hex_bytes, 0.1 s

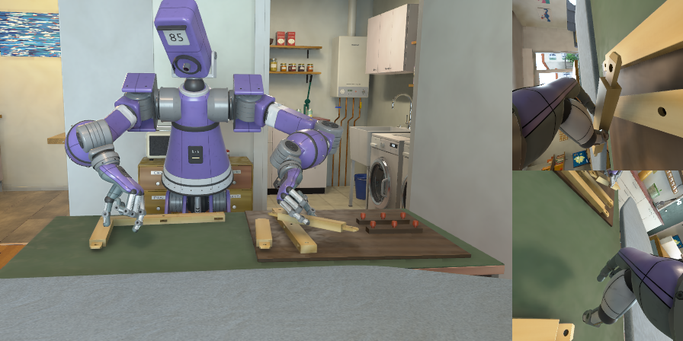R -312 317 1084, -15 96 -25, 97 10 -23, 38, tips 15 10 124, 15 84 125, 7 43 74, -10 40 66. L 134 314 1137, 62 63 -47, 60 0 80, 13, tips 15 -26 124, 15 -64 125, 7 -45 63, -10 -43 56. Base. Camera 1243, 0 17 99, 100 -1 0

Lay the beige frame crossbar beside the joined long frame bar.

80080080080080080099580080080080080080080080080080080080089C75873F8807F986DFFF800800800800800800800800800800800800800800800
